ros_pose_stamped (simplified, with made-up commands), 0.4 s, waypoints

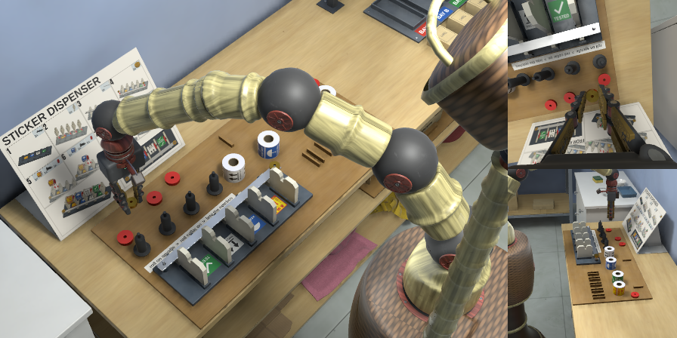R 723 222 133, 1 0 -100, 28 96 0, 25. Base. Camera -102 821 1492, 38 -49 -79, -80 -60 -1
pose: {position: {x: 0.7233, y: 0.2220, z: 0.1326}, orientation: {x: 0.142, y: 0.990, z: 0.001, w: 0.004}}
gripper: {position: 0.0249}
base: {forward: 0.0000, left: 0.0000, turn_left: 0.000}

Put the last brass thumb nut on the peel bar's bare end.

pose: {position: {x: 0.6857, y: 0.2362, z: 0.1331}, orientation: {x: -0.116, y: 0.993, z: 0.003, w: 0.001}}
gripper: {position: 0.0152}
